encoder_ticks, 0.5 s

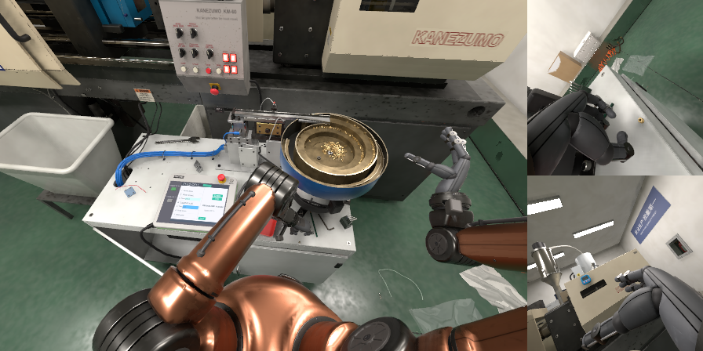R joints 48 16 10 142 -43 -91 68, 439 -318 555, 81 57 14, 48 -78 39, 81, tips 13 -10 103, 18 89 104, 3 90 105, -11 90 102. L joints -29 93 -24 84 -78 -38 25, 416 -104 33, 0 1 -100, -5 100 1, 15, tips 14 -20 90, 14 -59 92, 5 -37 62, -8 -34 56. Torso joints 229. Camera 55 8 891, 60 7 -79, 11 -99 0
2592,2229,2159,3660,1563,1012,2825,81,13,-10,103,18,89,104,3,90,105,-11,90,102,1714,3104,1773,3000,1162,1619,2328,15,14,-20,90,14,-59,92,5,-37,62,-8,-34,56,229

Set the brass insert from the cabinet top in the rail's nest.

2592,2229,2159,3660,1563,1012,2825,81,13,-10,103,18,89,104,3,90,105,-11,90,102,1716,3112,1782,3010,1193,1625,2296,15,14,-21,90,14,-59,91,5,-37,62,-8,-34,56,229
